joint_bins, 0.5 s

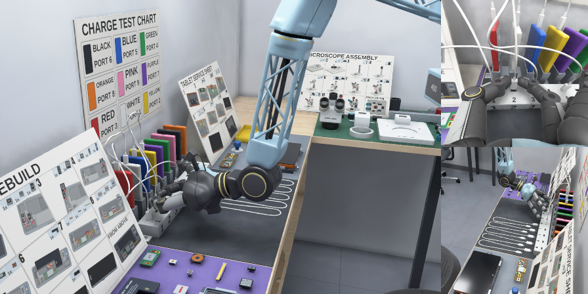R joints -23 68 -3 103 42 -60 83, 861 127 76, 89 -29 -36, -29 -96 5, 9, tips 0 -18 175, 30 126 155, 0 15 177, -30 125 157. Torso joints 596. Base. Camera 640 1054 574, 7 -93 -36, -100 -8 1

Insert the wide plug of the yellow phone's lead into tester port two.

128 129 128 128 128 127 129 0 128 128 128 128 128 128 128 128 128 128 128 128 128 128 128 128
